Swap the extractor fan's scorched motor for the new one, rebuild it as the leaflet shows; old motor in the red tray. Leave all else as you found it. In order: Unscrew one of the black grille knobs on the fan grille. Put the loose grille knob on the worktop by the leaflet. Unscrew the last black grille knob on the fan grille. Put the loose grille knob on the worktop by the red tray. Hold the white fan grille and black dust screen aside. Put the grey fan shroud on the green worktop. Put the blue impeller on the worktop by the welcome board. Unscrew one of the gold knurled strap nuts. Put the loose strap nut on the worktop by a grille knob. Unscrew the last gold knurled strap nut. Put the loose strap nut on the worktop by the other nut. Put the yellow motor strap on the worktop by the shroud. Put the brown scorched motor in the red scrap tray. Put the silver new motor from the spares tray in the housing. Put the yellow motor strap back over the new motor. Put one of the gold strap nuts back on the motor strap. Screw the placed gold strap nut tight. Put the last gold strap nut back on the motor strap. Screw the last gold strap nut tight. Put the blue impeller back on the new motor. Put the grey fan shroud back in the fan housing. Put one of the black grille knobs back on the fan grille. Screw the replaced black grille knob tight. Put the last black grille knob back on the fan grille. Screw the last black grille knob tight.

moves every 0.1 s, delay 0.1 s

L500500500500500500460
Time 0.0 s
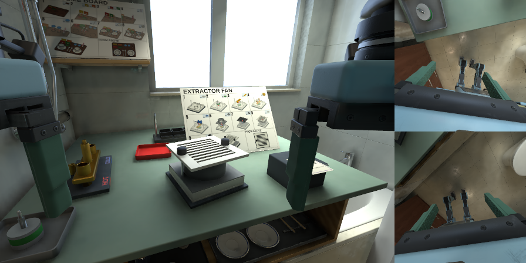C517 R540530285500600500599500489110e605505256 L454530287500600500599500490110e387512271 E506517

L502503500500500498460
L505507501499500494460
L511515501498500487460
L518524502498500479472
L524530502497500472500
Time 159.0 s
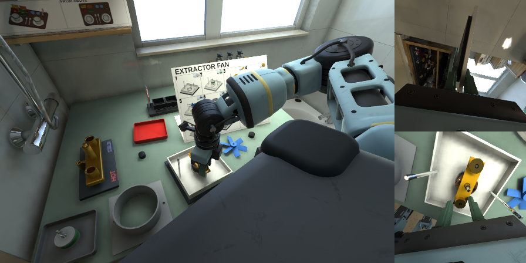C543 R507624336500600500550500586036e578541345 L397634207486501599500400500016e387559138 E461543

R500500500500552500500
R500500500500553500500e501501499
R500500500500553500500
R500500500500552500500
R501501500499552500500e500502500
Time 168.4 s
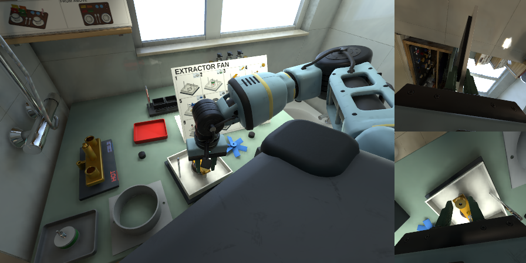C543 R507624336500600500400500493036e580545345 L397634207486500599500400500016e387559138 E461543

R500500500500554500500e501501500
R500500500500547500500
R500499500500528500500
hold
hold
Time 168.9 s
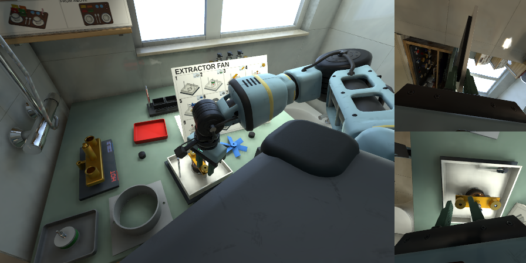C543 R507624336500600500428500569036e580546344 L397634207486501599500400501016e388559138 E461543

R500501500500500500464
hold
R500500500
hold
hold
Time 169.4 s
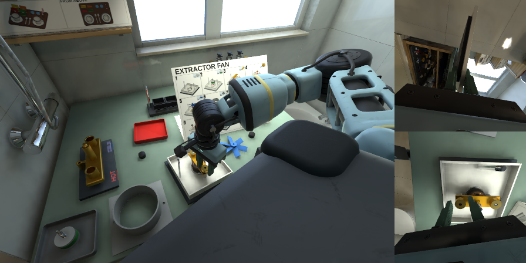C543 R507624336500600500429500570036e580546344 L397634207486501599500400501016e388559138 E461543

hold
hold
hold
R500499500500497500500
R500498500500490500500
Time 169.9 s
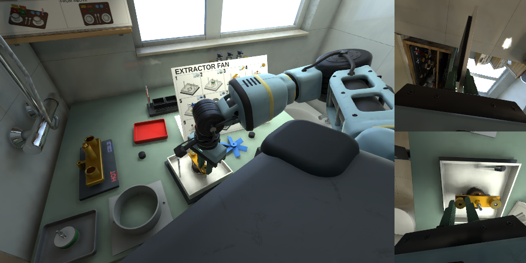C543 R507624336500600500428500570023e580546344 L397634207486501599500400501016e388559138 E461543

R500496500500479500500
R500496500500465500500
R500496500500453500500e499494500
R500496500500449500500e499493500
R500496500500448500500e500495500
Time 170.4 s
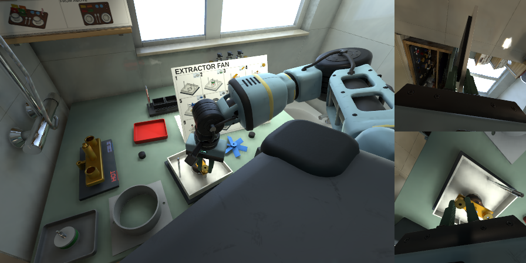C543 R507624336500600500402500518023e580546344 L397634207486500599500400500016e387559137 E461543

R500496500500447500500e500497500
R500496500500448500500e500497500
R500496500500448501500e500496499
R500496500500448501500e501496499
R500496500500448500500e500497500
